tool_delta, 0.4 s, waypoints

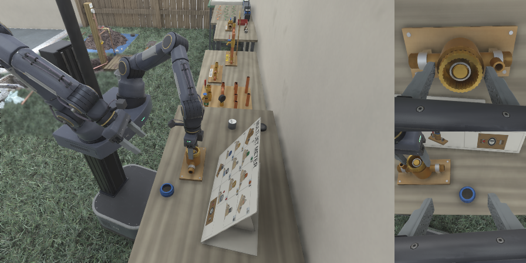R -212 557 587, 62 79 -3, -4 0 -100, 74. L -28 734 718, 0 100 1, 23 -1 97, 68. Base. Camera 1673, -1 66 76, 100 1 0

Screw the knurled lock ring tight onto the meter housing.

R500500500 L500500500500500450478 B500500500
